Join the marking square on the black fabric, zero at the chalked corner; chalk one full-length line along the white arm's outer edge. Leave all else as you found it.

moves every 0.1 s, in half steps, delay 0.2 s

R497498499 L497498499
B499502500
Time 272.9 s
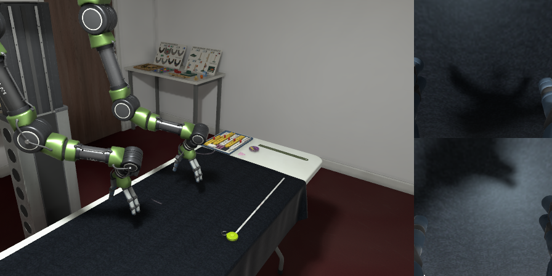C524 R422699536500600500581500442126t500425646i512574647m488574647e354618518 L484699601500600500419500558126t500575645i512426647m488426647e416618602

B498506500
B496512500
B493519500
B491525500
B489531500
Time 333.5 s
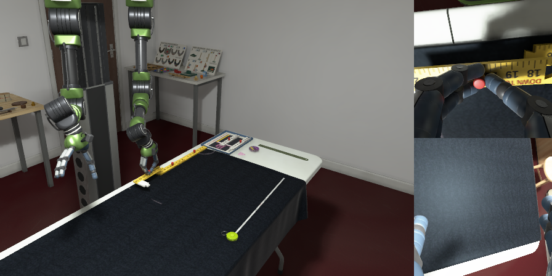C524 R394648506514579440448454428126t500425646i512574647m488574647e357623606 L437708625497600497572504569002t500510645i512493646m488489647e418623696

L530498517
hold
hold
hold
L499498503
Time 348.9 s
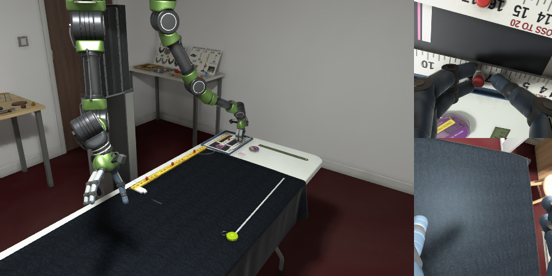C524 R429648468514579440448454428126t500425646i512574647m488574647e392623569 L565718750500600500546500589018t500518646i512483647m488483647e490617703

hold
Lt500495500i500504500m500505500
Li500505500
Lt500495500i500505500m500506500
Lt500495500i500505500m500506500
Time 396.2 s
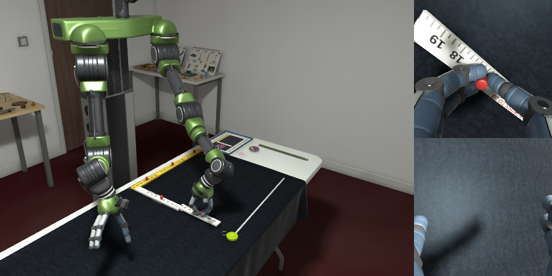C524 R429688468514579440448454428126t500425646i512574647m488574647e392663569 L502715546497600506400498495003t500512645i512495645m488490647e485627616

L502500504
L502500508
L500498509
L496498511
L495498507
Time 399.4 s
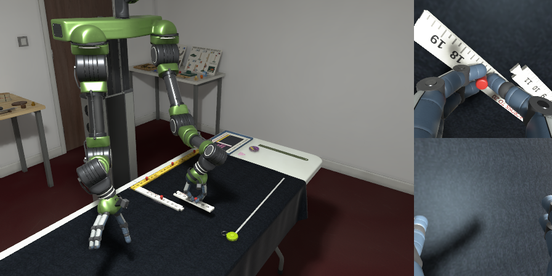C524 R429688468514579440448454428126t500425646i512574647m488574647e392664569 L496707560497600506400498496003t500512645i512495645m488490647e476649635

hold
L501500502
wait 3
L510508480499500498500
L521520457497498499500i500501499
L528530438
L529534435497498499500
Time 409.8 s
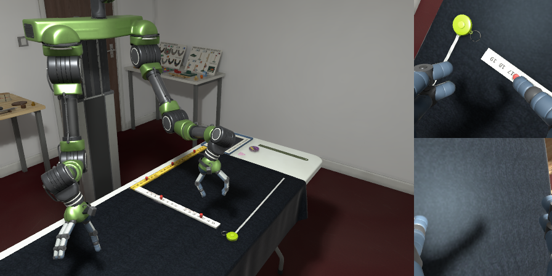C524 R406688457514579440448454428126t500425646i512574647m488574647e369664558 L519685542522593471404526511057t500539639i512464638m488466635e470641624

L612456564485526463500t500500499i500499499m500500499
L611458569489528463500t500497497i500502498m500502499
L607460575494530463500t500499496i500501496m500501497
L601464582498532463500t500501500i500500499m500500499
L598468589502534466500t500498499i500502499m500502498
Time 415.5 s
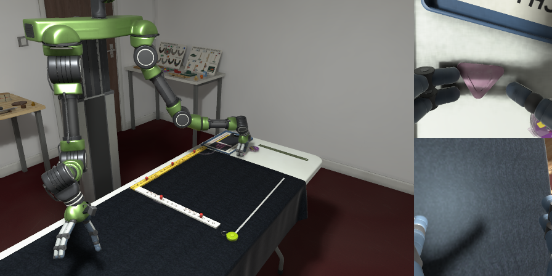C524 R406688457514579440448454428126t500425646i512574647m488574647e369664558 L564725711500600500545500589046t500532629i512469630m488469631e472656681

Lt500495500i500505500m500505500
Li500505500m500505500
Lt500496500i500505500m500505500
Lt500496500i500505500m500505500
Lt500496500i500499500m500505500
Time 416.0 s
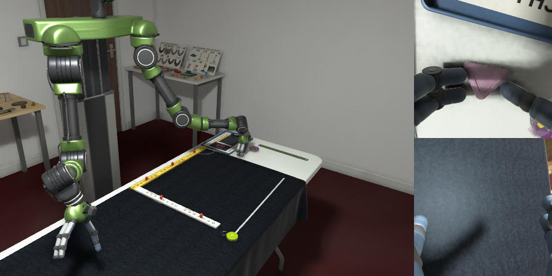C524 R407688457514579440448454428126t500425646i512574647m488574647e369664558 L564726711500600500545500589032t500526629i512476630m488476630e472656681

Lt500496500i500499500m500505500
Lt500495500m500505500
Lm500505500
Lt500495500m500505500
Lt500495500m500499500
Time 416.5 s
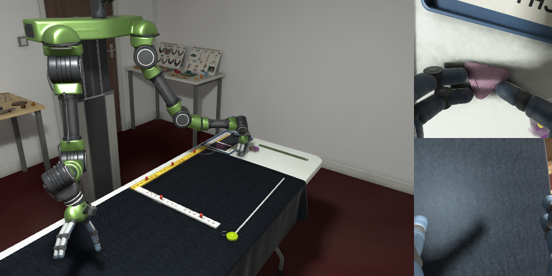C524 R407688457514579440448454428126t500425646i512574647m488574647e369664558 L564725711500600500545500589024t500521629i512476631m488484630e472656681

Lt500495500
Lt500494500
Li500501500m500501500
Lt500494499i500501500m500501500
Lt500493499
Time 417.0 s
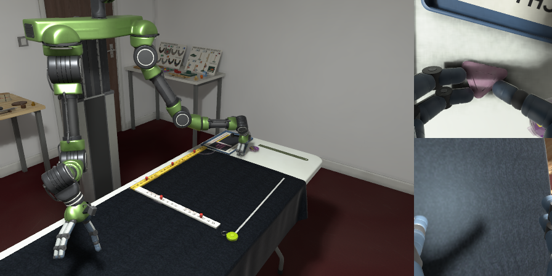C524 R406688457514579440448454428126t500425646i512574647m488574647e369664558 L565725711500600500545500589022t500518630i512475631m488483631e472656681

hold
Lt500493499i500501499
Lt500493499m500502499
Li500501499
Lt500493498
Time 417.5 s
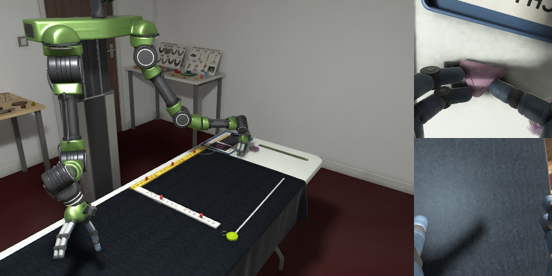C524 R406688457514579440448454428126t500425646i512574647m488574647e369664558 L565725711500600500545500589020t500515631i512473631m488482632e472656681

Lt500492498i500501499m500502498
hold
Lt500495498i500501499
Lt500496497i500504499m500505498
Lt500495496i500505498m500506497
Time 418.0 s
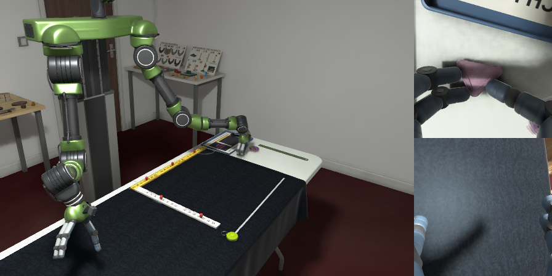C524 R406688457514579440448454428126t500425646i512574647m488574647e369664558 L565725711500600500545500589020t500511631i512470631m488479632e472656681

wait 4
L498500501
L498494501
L498486501
L498476501
L498466501
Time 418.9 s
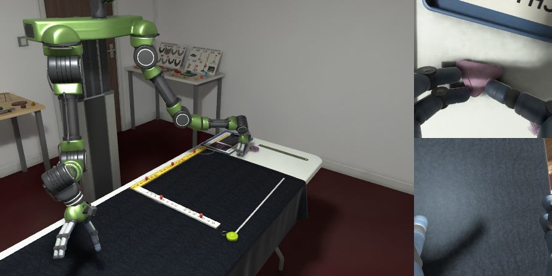C524 R407688457514579440448454428126t500425646i512574647m488574647e369664558 L564725711500600500545500589019t500511630i512470631m488480631e472656681

L498458501
L498448501
L498440501
L497446499
L497464499
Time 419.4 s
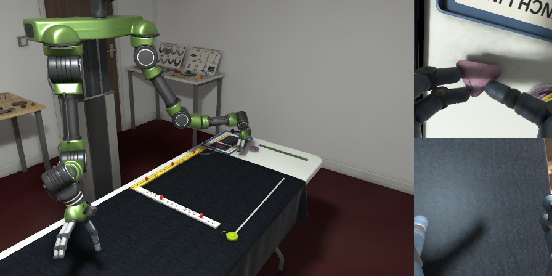C524 R407688457514579440448454428126t500425646i512574647m488574647e369664558 L564717711500600500545500589019t500511630i512470631m488480631e471657681

hold
L498494501
hold
hold
L498482486497504499500
L496468469496508497500
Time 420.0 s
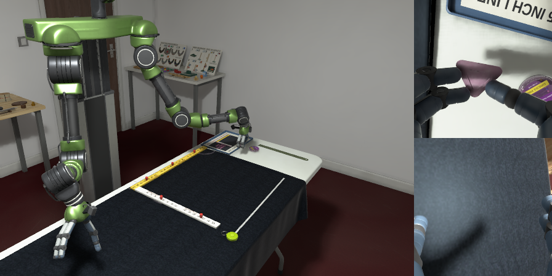C524 R407688457514579440448454428126t500425646i512574647m488574647e369664558 L564712710500600500545500589019t500511630i512470631m488480631e471657681

L492464437496516495500
L486470411495522494500
L484480388495528494500
L482488374492532493500
L480494365490534494500
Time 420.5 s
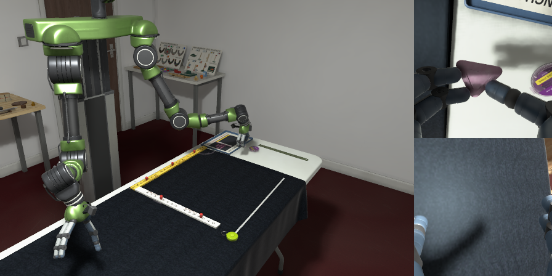C524 R407688457514579440448454428126t500425646i512574647m488574647e369664558 L564707702502600498552501586019t500511630i512470631m488480631e468659679

L479496364490534494500
L477498363490534494500
L477498363490534494500
L474500362488534494500
L472498363488532494500
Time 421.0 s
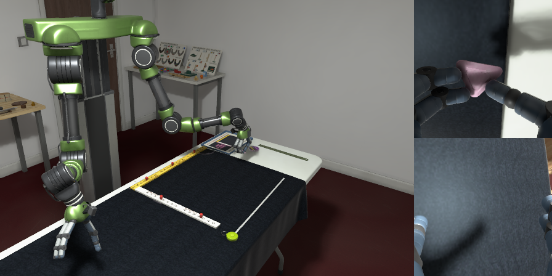C524 R407688457514579440448454428126t500425646i512574647m488574647e369664558 L561706675506600492570502571019t500511630i512470631m488480631e460662672

L470500363489532496500
R501496502 L469498366489532496500
R510480502502502499500 L467498365488532497500
R526462503505502497500 L465498366488532497500
R549448505512504497500 L462500365488532497500
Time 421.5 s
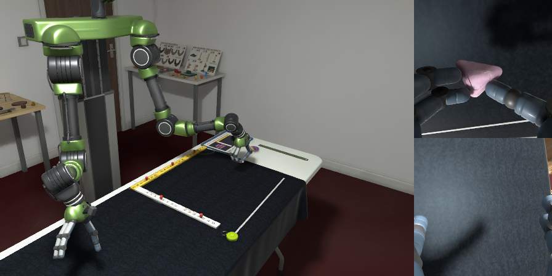C524 R406688457514579440448454428126t500425646i512574647m488574647e369664558 L556706646506599484585503553019t500511630i512470631m488480631e454664667

R573442509517508494500 L461500368488532499500
R596448516523510493500 L459500367488532499500
R614458525528512493500 L458498369488532499500
R621476535531512494500 L455498369488532499500
R623492543533514495500 L453498369487532500500
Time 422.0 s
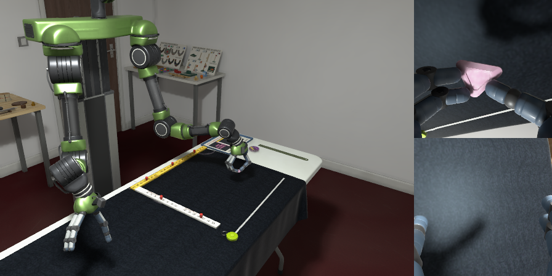C524 R420679459514584448443463426126t500425646i512574647m488574647e376660549 L548706615503597475595505530019t500511630i512470631m488480631e452664661

R618510552534514497500 L451498370487532500500
R614526558533514500500 L451498370487532502500
R608540564531512501500 L450498371487532502500
R601552567529512501500 L448498372487532502500
R594562571528512502500 L448498372488534503500
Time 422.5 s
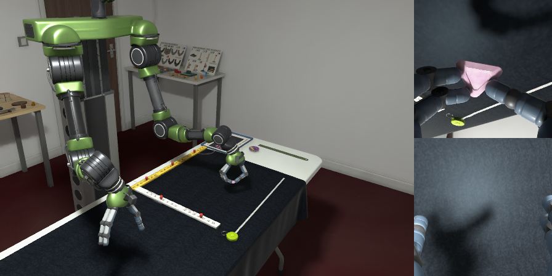C524 R442679468511593465436480426126t500425646i512574647m488574647e385656544 L539706591497595468599506510019t500511630i512470631m488480631e453663656

R585570572526512503500 L446498373488534503500
R579578573525510506500 L446498373488534503500
R572584572525510506500 L446498373488534503500
R568590572522510505500 L444498374487536506500
R560594569520510506500 L444500374487536506500
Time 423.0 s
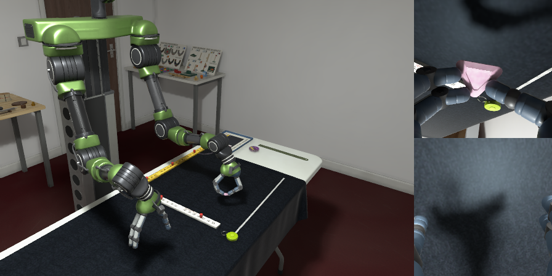C524 R462694484505599485430493429126t500425646i512574647m488574647e394654546 L528706561486592463598508483019t500511630i512470631m488480631e457658644

R550594563518508505500 L444506374487536506500
R538590553515506504500 L446516377489534505500
R523576535510504502500 L454532394489530505500
R511560519 L462548416491526504500
R503542507 L474556446
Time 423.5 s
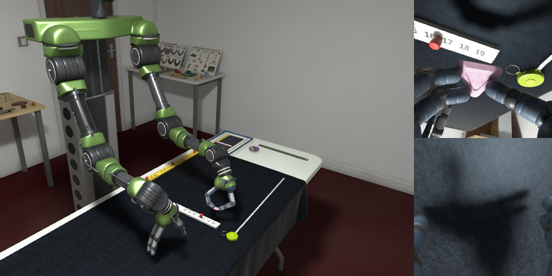C524 R473711496500600498426499433126t500425646i512574647m488574647e399652547 L518707537474588461591509461019t500511630i512470631m488480631e461651633

R500528504 L484554472496510502500
L493538490
R499506503 L497518499
hold
hold
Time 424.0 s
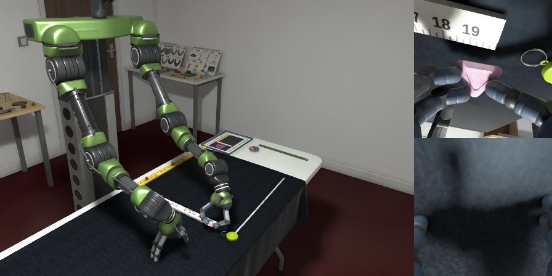C524 R474720498500600500425500434126t500425646i512574647m488574647e400651547 L513718525467586461586510449019t500511630i512470631m488480631e466642622

hold
hold
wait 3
L505508506
L510518511500498500500
L510520513
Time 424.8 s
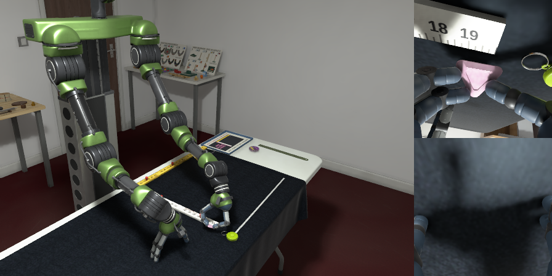C524 R474720498500600500425500434126t500425646i512574646m488574646e401651547 L513718525467586461586510449019t500511630i512470631m488480631e467642622

Rt500499499 L507516510
L503510505
L499506503
Rt500499500 L490502507
L479502517
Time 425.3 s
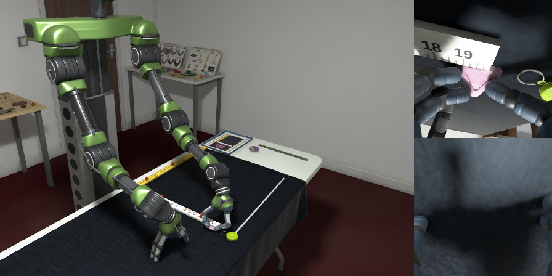C524 R474720498500600500425500434126t500425645i512574646m488574646e401651547 L514722527467586461586510450019t500511630i512470631m488480631e468641621

L465502528
Rm500499500 L452502538
L443502543
Ri500499501m500499501 L439500544
L437500545
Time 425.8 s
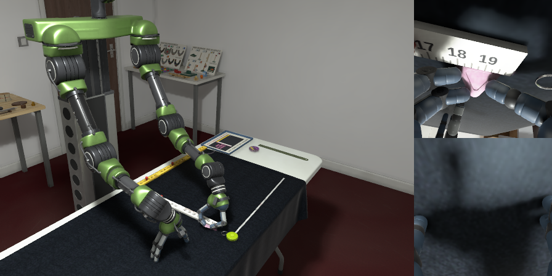C524 R474720498500600500425500434126t500425645i512574646m488574646e401651547 L508722531468586461586509450019t500511630i512470631m488480631e461650629

L437502545
Ri500499500 L440502546
L439502544
Rm500499500 L439502544
L439502544
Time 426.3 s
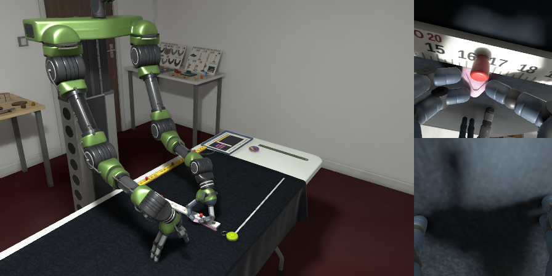C524 R474720498500600500425500434126t500425645i512574647m488574647e401651547 L497722539468586461586509450019t500511630i512470631m488480631e452658639

L447502538
L457502531
L474502519
L485502511
hold
